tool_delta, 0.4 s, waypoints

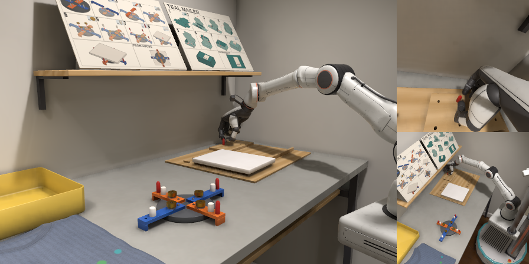R 130 322 1542, -23 97 -12, -42 1 91, 9, tips 25 45 155, 25 88 156, 9 62 105, -14 57 94, -30 55 85. Base. Camera 358, 0 18 98, 100 0 0

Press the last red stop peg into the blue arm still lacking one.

R507500515500500500500t500500500i500499501m500500500r500500500l500500500 B500500500
